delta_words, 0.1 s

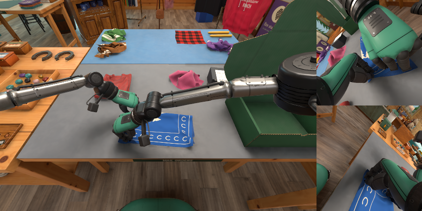R -124 483 240, -3 100 0, -100 -3 3, 0, tips 13 39 124, 22 49 125, 4 50 125, -13 47 122, -28 49 109. L -114 482 349, 3 100 0, -100 3 -4, 0, tips 15 -38 126, 22 -50 125, 4 -49 126, -13 -47 122, -28 -49 109. Base. Head 0 43. Camera 499, 0 76 65, 100 0 0

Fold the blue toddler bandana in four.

R right 1 down 2 tipaway 0t504518493i498491496m501496498r500502500l500502500 L left 1 down 3 tipaway 0t503472490i498511495m501508496r500500500l500500500 B500500500
